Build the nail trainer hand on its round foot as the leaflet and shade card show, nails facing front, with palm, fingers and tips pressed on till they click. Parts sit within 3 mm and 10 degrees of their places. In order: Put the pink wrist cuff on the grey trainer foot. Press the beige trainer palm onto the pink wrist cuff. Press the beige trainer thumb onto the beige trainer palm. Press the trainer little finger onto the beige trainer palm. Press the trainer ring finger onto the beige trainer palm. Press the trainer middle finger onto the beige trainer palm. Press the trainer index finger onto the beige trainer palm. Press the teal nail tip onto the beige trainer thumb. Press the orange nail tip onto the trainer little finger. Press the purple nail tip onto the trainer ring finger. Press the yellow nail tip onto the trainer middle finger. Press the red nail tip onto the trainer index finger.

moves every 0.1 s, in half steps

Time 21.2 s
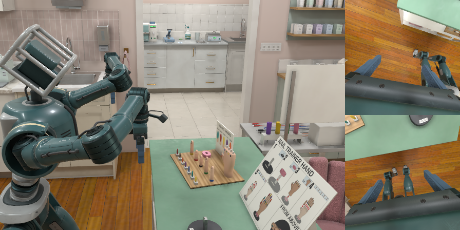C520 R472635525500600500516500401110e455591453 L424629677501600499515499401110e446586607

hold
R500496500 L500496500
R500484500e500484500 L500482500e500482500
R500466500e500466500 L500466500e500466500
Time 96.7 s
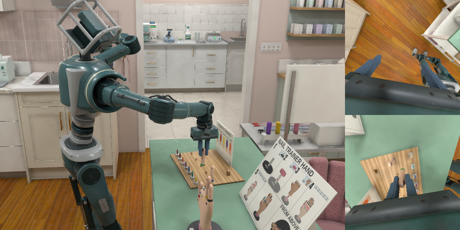C520 R536667592500600501404501472017e492594532 L402606774501600500548499412110e446563715

R469458407
R479456406
R489450405499502503500
R497450404
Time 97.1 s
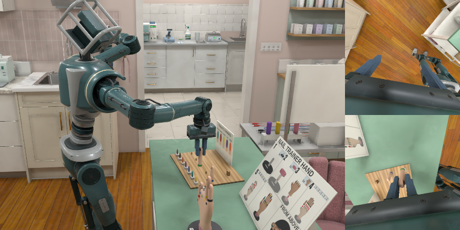C520 R531655568500600501404500473017e476594520 L402606774501600500548499412110e446563715

R504452404500502500500
R505456403
R509456402
R510454404
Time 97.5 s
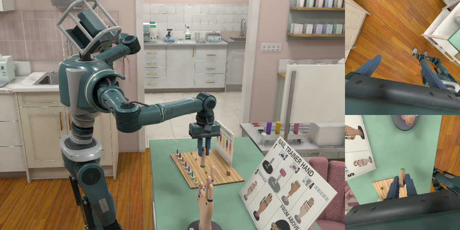C520 R532645547500600502404501474017e465595514 L402606774501600500548499412110e446563715

R511452406
R509450408498502501500
R505446410e494506500
R501442409500502500500e496510499
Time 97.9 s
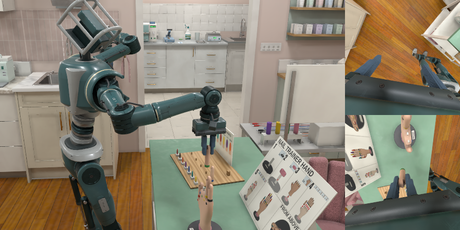C520 R534633526500600501403501474017e462595513 L402606774501600500548499412110e446563715

R497440410
R492442414
R488446420497502499500e501482497
R488462428e495476497 Le498498501
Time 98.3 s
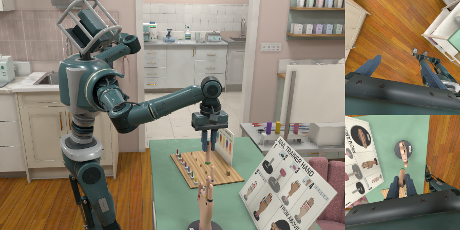C520 R532622510501600502403501475017e462594513 L402606774501600500548499412110e446562715

R490484440e493476498
R496518463e486482496 Le499496498
R501546483e479486494
R500560494e481498494
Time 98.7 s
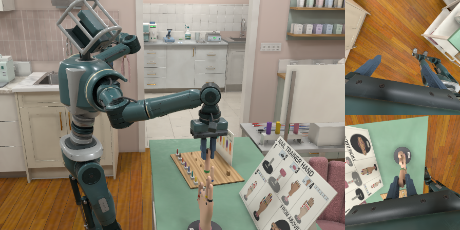C520 R531624501501600501403501476017e459590512 L402607774501600500548499412110e446562714

R500562500
R501556502
R500544500
R500524500
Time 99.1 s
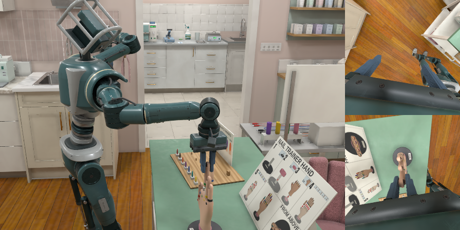C520 R530637501501600501403501476017e456590511 L402606774501600500548499412110e446562714

R500508500
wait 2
R500500500
R500504500
R499508498
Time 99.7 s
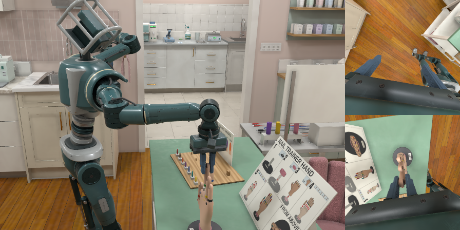C520 R531638501501600501403501476017e456590511 L402606774501600500548499412110e446562714

R499512496
R499512498
R500510500
R500510500
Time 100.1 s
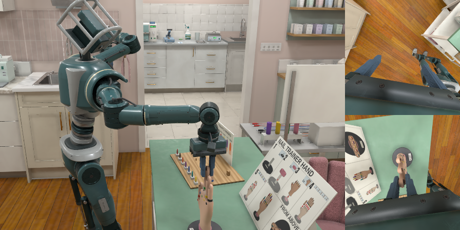C520 R530640500501600501403501476017e456590511 L402606774501600500548499412110e446562714

R499512498
R499512498
R499510498
R501512497
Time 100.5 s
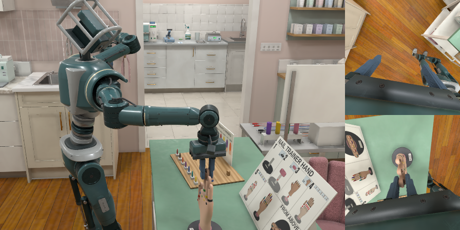C520 R530643500501600502403501476017e456590511 L402606774501600500548499412110e446562714

R501514497
R499512498
R499512498
R499512498
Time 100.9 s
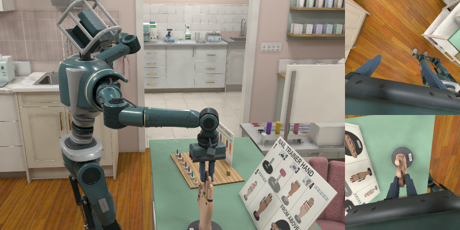C520 R530645500501600502403501476017e456590511 L402606774501600500548499412110e446562714

R501516497
R501520497
R501520497
hold
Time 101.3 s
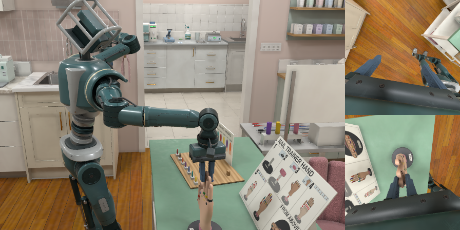C520 R530645500501600501403502476017e456590511 L402607774501600500548499412110e446562714

hold
R501510497
R499504498500500500515
R499502498
hold
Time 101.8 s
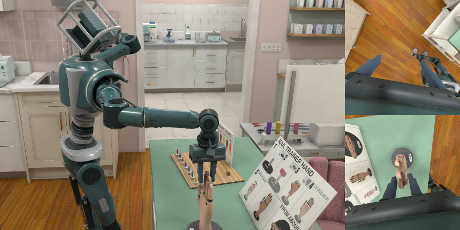C520 R530646500501600501403501476030e455590511 L402606774501600500548499412110e446562714

hold
hold
hold
R500482500
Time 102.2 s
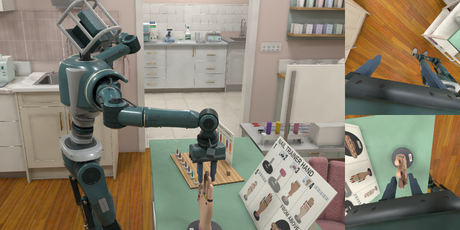C520 R530645500501600501403501476032e455590511 L402606774501600500548499412110e446562714

R500460500
R500440500e509502501
R501432504e511504503
R504448520
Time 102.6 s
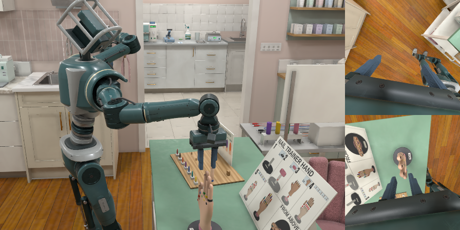C520 R530632501502600501403502476032e456590511 L402606774501600500548499412110e446562714

R506476538501500502508
R510508562
R516534579500498500500
R517548587
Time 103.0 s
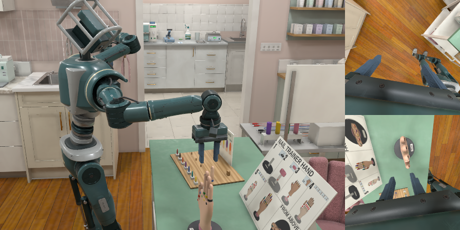C520 R533635515501600501403501475040e458590512 L402606774501600500548499412110e446562714

R516552592
R517552595501498502500
R517550595
R519546599
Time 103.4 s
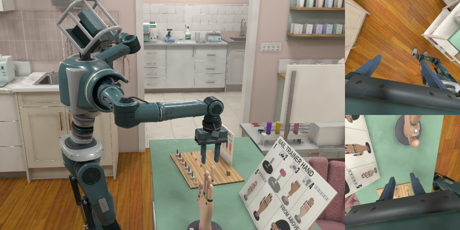C520 R537647537500600501403500474040e464591514 L402606774501600500548499412110e446562714

R519540599
R519540599500498500500
R519542599
R518542597
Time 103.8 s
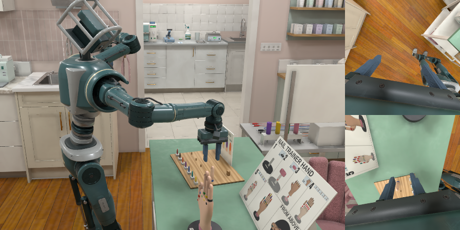C520 R541656559500600501404500473040e475593519 L402606774501600500548499412110e446562714

R519538601500498500500
R517534602
R519532599
R515544583e549514547
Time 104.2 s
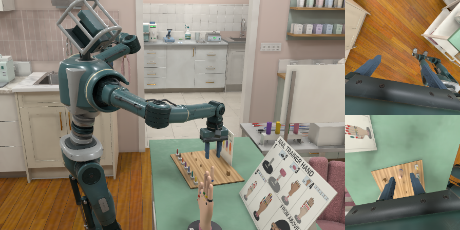C520 R545663578499600501404499473040e489597529 L402606774501600500548499412110e446562714

R512554561e539514542
R506552532e521514525
R501544508500498500500e508510510
R501524502
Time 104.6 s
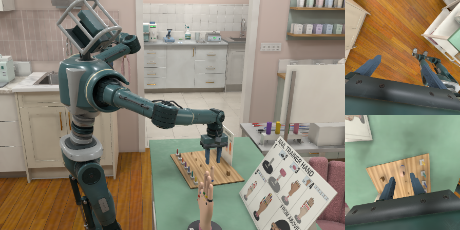C520 R546674587499600500404499472040e495600536 L402606774501600500548499412110e446562714

hold
hold
hold
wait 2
R499512498
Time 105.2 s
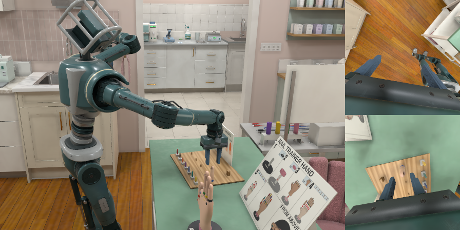C520 R546675587499600501404499472040e495600536 L402606774501600500548499412110e446562714

R499526498
R500538500
R500544500
R500540500
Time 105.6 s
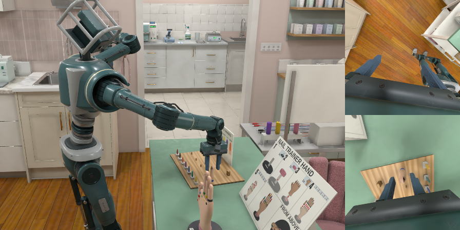C520 R546683586499600500404499472040e496602537 L402606774501600500548499412110e446562714

R500532500
R500516500
hold
hold
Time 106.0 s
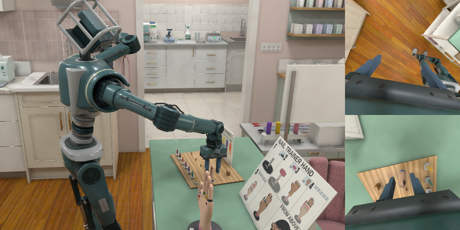C520 R546686586499600501404499472040e496603538 L402606774501600500548499412110e446562714

R500500500502500499460
hold
hold
hold
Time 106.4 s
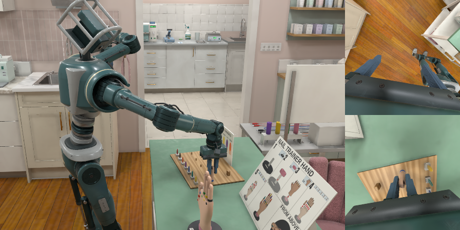C520 R546686586500600501404500472017e496603538 L402606774501600500548499412110e446562714

hold
hold
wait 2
R500484500
R499464498
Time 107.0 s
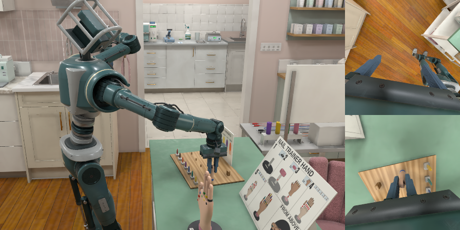C520 R546684586500600501404500472016e496603538 L402606774501600500548499412110e446562714

R497442486
R494430468500502500500
R487434443
R485444423
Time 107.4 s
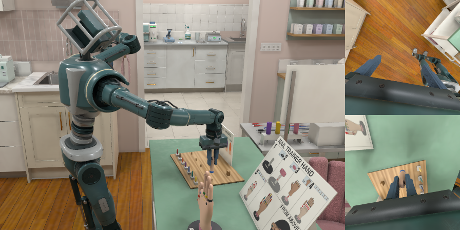C520 R544670577500600501404500473016e490598531 L402606774501600500548499412110e446562714

R481448412
R481448412500502500500
R481444413
R482440415
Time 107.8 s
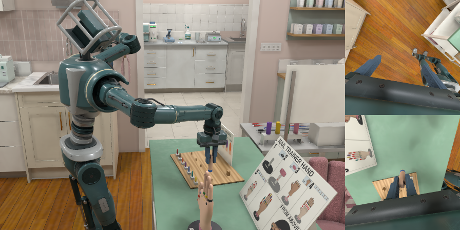C520 R540658558500600502404501474016e477593520 L402606774501600500548499412110e446562714

R483440417
R482442415
R482442415498502501500e459498478
R483440419
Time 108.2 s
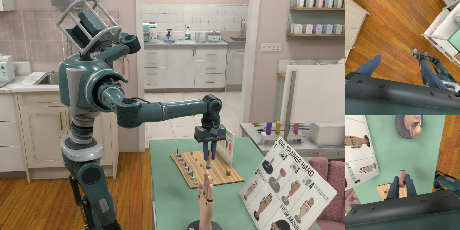C520 R537646541500600501403501474016e466591515 L402606774501600500548499412110e446562714

R484436421501502502500
R483432424
R483432424500502500500
R483434424
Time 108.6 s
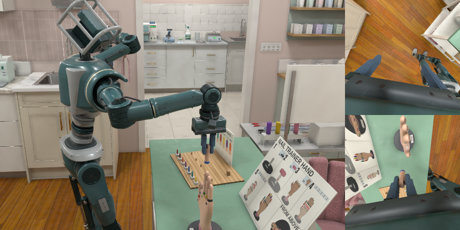C520 R532629522500600502403501475016e460590513 L402606774501600500548499412110e446562714

R483440425
R487450429
R489474442e496484499
R492502458e489478497
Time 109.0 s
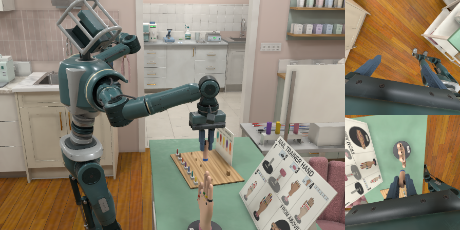C520 R530621509500600502403501476016e458589512 L402606774501600500548499412110e446562714

R496532476
R499554492
R499566498
R500564500
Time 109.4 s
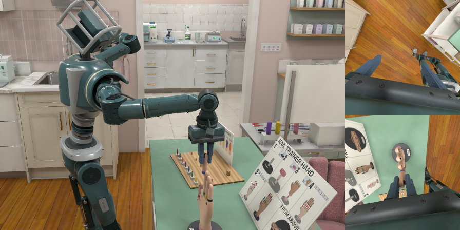C520 R529633506500600501403500475016e455587511 L402606774501600500548499412110e446562714

R500554500
R500542500
R500522500
R500506500
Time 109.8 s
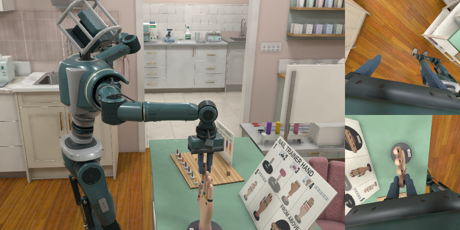C520 R529640506500600501403501476016e454587511 L402606774501600500548499412110e446562714

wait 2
R500502500
R502508499
R502510499
R500510500
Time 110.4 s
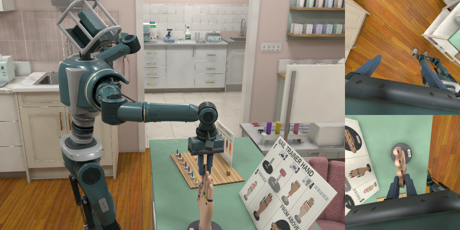C520 R529642506500600501403500476016e454587511 L402606774501600500548499412110e446562714

R500512500
R500512500
R500510500
R502510499
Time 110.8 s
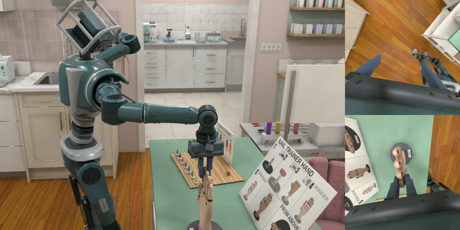C520 R529644506500600502403500476016e454587511 L402606774501600500548499412110e446562714

R501510497
R499510498
R499516498
R500520500
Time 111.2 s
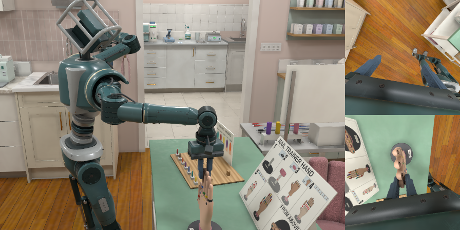C520 R529645506501600502403501476016e454587511 L402607774501600500548499412110e446562714

R500526500
R502524499
R500512500
R502516499
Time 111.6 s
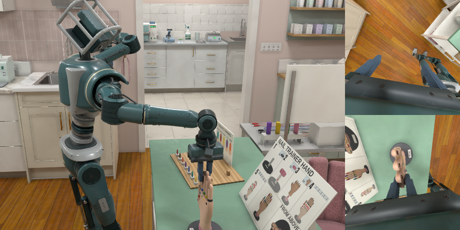C520 R529648506500600501403501476016e455587511 L402607774501600500548499412110e446562714

R502520499e500506500
Re496510499
hold
hold
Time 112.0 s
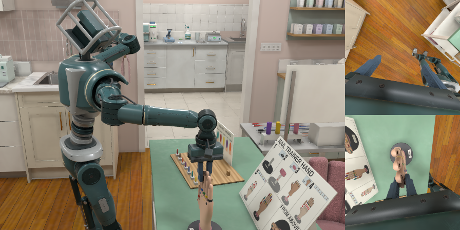C520 R529648506500600501403501476016e455588511 L402607774501600500548499412110e446562714

R501512497
R501504497500500500515
hold
R500502500
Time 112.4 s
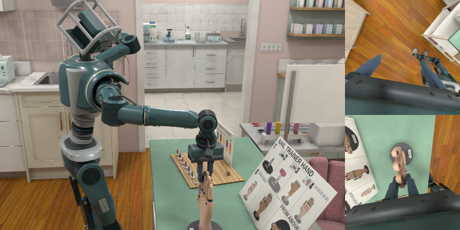C520 R529649505500600501403501476026e455588511 L402606774501600500548499412110e446562714

hold
R500498500
hold
hold
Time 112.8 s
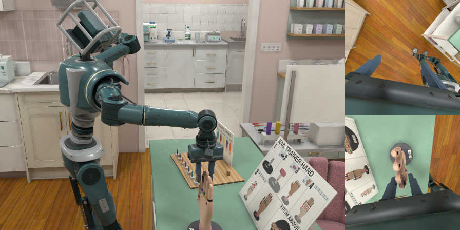C520 R529648506500600501403501476031e454588511 L402606774501600500548499412110e446562714

hold
hold
R500482500
R500462500
R498442501
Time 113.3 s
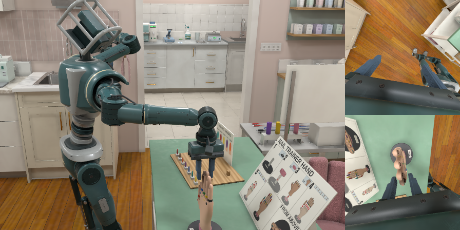C520 R529644506501600501403501476031e454588511 L402606774501600500548499412110e446562714

R499430503
R499436509
R499454517500500500490
R498486539
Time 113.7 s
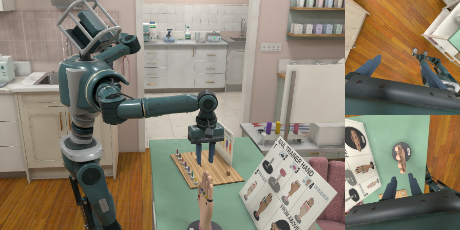C520 R529632507501600501403501476031e454587511 L402606774501600500548499412110e446562714

R497514560
R495538573e499510498
R496554582501498502500e502510499
R497560585
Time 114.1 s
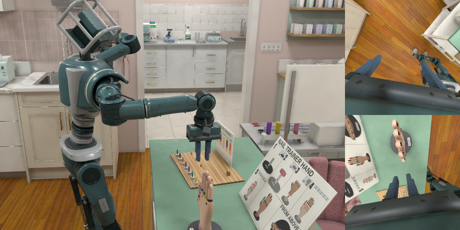C520 R528638523500600501403501475021e454588511 L402606774501600500548499412110e446562714

R495560586
R494556589
R494554589500498500500
R495550590
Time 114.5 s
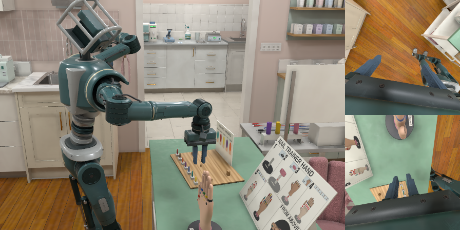C520 R527651543500600501403500474021e459588512 L402606774501600500548499412110e446562714

R495548592
R495548592
R495550592500498500500
R495546592
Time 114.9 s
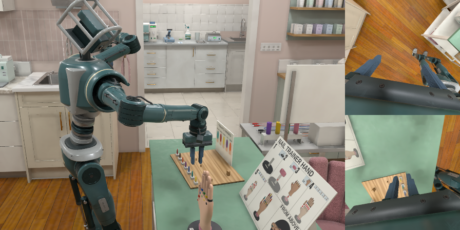C520 R526662563500600501404500474021e469591516 L402606774501600500548499412110e446562714

R494544595
R495540597500498500500
R496540594
R496550577
